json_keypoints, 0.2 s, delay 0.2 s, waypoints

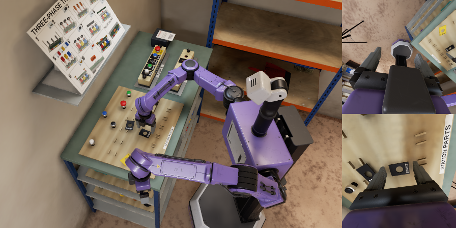R 504 -287 44, -1 0 -100, -82 57 0, 72. L 565 161 319, 0 0 -100, 0 -100 0, 94. Base. Camera 569 610 1397, -13 -58 -81, -98 18 3
{"right": {"points": [505.2, -286.4, 163.6, 542.2, -313.1, 43.4, 466.2, -260.5, 43.8]}, "left": {"points": [564.8, 161.3, 439.5, 564.9, 104.4, 319.4, 564.8, 218.4, 319.5]}, "base": [0.0, 0.0, 0.000]}

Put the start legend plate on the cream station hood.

{"right": {"points": [512.9, -273.3, 154.7, 550.9, -300.2, 34.8, 475.1, -247.4, 34.5]}, "left": {"points": [563.9, 160.6, 440.3, 564.0, 103.7, 320.3, 564.0, 217.7, 320.4]}, "base": [0.0, 0.0, -0.001]}
